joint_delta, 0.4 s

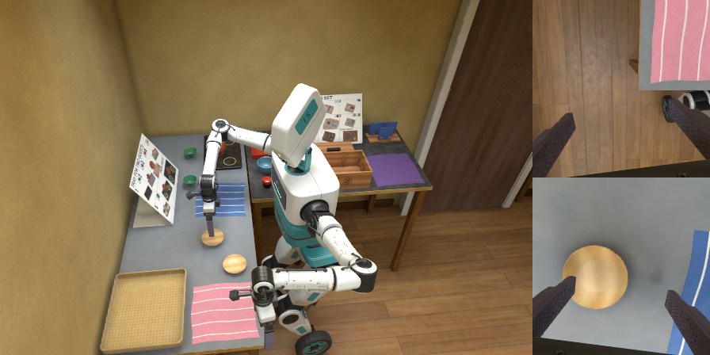R joints 101 35 -107 109 -85 77 85, 421 -132 866, 0 -1 -100, -22 -98 1, 122. L joints 16 107 -6 102 108 -96 10, 341 506 1022, 0 0 -100, 0 -100 0, 128. Torso joints 326. Base. Camera 502 1143 2227, -20 -73 -65, -97 25 0

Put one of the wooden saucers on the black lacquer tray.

R484432509451505492529500 L501500500499501499500500 B500500500
